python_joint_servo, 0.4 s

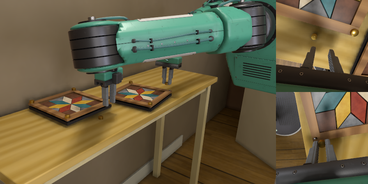R joints 95 21 -108 112 87 -73 -11, 473 -21 932, 1 0 -100, 98 20 1, 17. L joints 78 68 -90 118 -99 82 61, 486 339 927, 0 -1 -100, 17 -99 1, 32. Torso joints 666. Base. Camera -171 976 1280, 60 -73 -33, -76 -64 4
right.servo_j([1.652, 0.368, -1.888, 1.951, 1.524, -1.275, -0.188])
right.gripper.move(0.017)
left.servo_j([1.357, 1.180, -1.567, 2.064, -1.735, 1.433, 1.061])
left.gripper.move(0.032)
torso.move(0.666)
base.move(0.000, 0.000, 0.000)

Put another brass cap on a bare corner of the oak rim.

right.servo_j([1.661, 0.368, -1.882, 2.003, 1.524, -1.284, -0.142])
right.gripper.move(0.000)
left.servo_j([1.372, 1.201, -1.605, 1.996, -1.732, 1.398, 0.975])
torso.move(0.664)
